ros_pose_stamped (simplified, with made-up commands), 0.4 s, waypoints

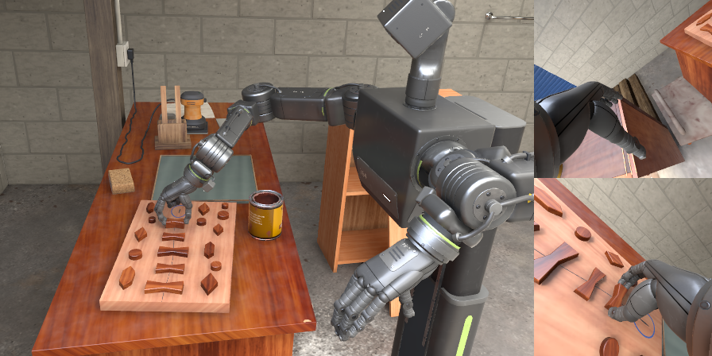R 542 -215 51, 0 0 -100, 97 -25 0, 40, tips 12 13 105, 20 65 105, 5 65 105, -9 36 47, -18 35 42. L 353 446 272, 0 0 -100, -100 0 0, 81, tips 13 10 103, 18 -89 104, 3 -90 105, -11 -90 102, -24 -88 86. Base. Camera 640 907 720, -25 -86 -44, -96 26 4
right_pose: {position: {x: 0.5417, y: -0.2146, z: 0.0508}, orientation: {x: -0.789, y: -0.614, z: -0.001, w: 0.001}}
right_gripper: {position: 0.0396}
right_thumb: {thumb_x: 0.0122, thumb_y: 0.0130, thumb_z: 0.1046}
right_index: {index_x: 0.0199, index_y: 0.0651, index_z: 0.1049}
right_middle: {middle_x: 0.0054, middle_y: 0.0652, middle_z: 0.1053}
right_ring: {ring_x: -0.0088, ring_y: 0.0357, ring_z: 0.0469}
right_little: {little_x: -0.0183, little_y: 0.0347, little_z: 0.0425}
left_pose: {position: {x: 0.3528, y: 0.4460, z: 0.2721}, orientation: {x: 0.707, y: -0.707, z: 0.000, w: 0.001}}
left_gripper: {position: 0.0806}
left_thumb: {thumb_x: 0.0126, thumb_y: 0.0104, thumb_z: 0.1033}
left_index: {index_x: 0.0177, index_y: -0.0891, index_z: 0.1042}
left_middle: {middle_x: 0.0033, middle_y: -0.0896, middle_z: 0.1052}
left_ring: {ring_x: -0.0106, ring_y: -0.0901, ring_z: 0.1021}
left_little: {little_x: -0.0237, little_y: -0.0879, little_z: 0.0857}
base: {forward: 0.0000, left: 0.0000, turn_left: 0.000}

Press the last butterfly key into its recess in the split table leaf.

right_pose: {position: {x: 0.5416, y: -0.2194, z: 0.0507}, orientation: {x: -0.789, y: -0.614, z: -0.001, w: 0.001}}
right_gripper: {position: 0.0254}
right_thumb: {thumb_x: 0.0132, thumb_y: 0.0253, thumb_z: 0.1032}
right_index: {index_x: 0.0188, index_y: 0.0590, index_z: 0.1044}
right_middle: {middle_x: 0.0052, middle_y: 0.0588, middle_z: 0.1036}
right_ring: {ring_x: -0.0080, ring_y: 0.0351, ring_z: 0.0475}
right_little: {little_x: -0.0178, little_y: 0.0337, little_z: 0.0433}
left_pose: {position: {x: 0.3526, y: 0.4453, z: 0.2724}, orientation: {x: 0.707, y: -0.708, z: 0.000, w: 0.001}}
